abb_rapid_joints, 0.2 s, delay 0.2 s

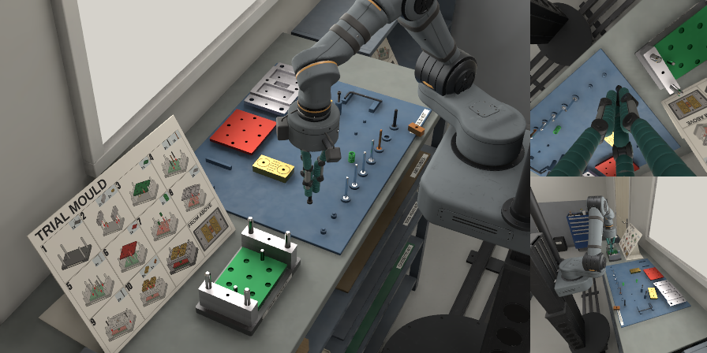R joints 32 -96 25 94 -20 72 42, 357 253 166, 0 0 -100, -4 100 0, 6. Torso joints 782. Base. Camera -127 1411 1331, 34 -66 -67, -89 -45 -1
MoveAbsJ [31.9,-96.1,25.2,93.8,-20.2,71.9,42.1], vmax, fine, tool0;
g_MoveTo 6.4;
Set_torso [781.9];
Set_base [0.0,0.0,0.0];

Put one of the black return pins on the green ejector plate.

MoveAbsJ [14.8,-83.8,33.7,76.9,-23.6,81.6,42.6], vmax, fine, tool0;
g_MoveTo 0.0;
